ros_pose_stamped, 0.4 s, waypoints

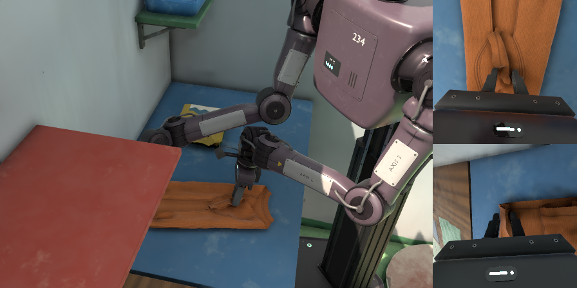R 626 -172 32, 48 39 -79, -33 -75 -57, 22. L 332 -106 32, 26 6 -96, -42 -89 -17, 30. Base. Camera 774 693 987, -33 -70 -64, -91 41 2
right_pose: {position: {x: 0.6257, y: -0.1722, z: 0.0321}, orientation: {x: -0.916, y: 0.235, z: -0.194, w: 0.260}}
right_gripper: {position: 0.0221}
left_pose: {position: {x: 0.3320, y: -0.1057, z: 0.0323}, orientation: {x: -0.964, y: 0.227, z: -0.121, w: 0.059}}
left_gripper: {position: 0.0296}
base: {forward: 0.0000, left: 0.0000, turn_left: 0.000}

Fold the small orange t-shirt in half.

right_pose: {position: {x: 0.6256, y: -0.1733, z: 0.0319}, orientation: {x: -0.916, y: 0.235, z: -0.195, w: 0.261}}
left_pose: {position: {x: 0.3310, y: -0.1076, z: 0.0321}, orientation: {x: -0.964, y: 0.227, z: -0.122, w: 0.059}}
base: {forward: 0.0000, left: 0.0001, turn_left: 0.000}
